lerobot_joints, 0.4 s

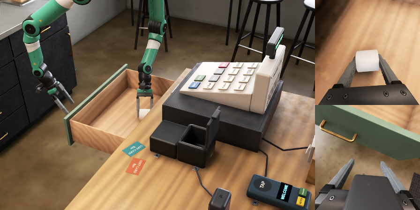R joints -40 -62 66 0 25 0, -115 -297 90, 37 31 -87, 65 -76 0, 80. L joints -67 -14 63 141 21 57, 146 -3 31, 42 -39 -82, -69 -73 0, 57. Torso joints 426. Base. Camera 1412 -1052 1270, -60 54 -58, 67 74 -1
{"right_j1.pos": -40.1, "right_j2.pos": -62.0, "right_j3.pos": 65.9, "right_j4.pos": -0.1, "right_j5.pos": 25.1, "right_j6.pos": -0.1, "right_grip.pos": 100, "left_j1.pos": -67.2, "left_j2.pos": -13.8, "left_j3.pos": 63.0, "left_j4.pos": 140.6, "left_j5.pos": 21.4, "left_j6.pos": 57.2, "left_grip.pos": 71, "t1.pos": 425.7, "forward.pos": 0.0, "left.pos": 0.0, "turn_left.pos": 0.0}

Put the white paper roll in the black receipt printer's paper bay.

{"right_j1.pos": -40.1, "right_j2.pos": -62.0, "right_j3.pos": 66.2, "right_j4.pos": -0.1, "right_j5.pos": 24.8, "right_j6.pos": -0.1, "right_grip.pos": 50, "left_j1.pos": -67.1, "left_j2.pos": -14.9, "left_j3.pos": 66.1, "left_j4.pos": 143.8, "left_j5.pos": 22.9, "left_j6.pos": 53.8, "left_grip.pos": 65, "t1.pos": 425.6, "forward.pos": 0.1, "left.pos": 0.0, "turn_left.pos": 0.0}
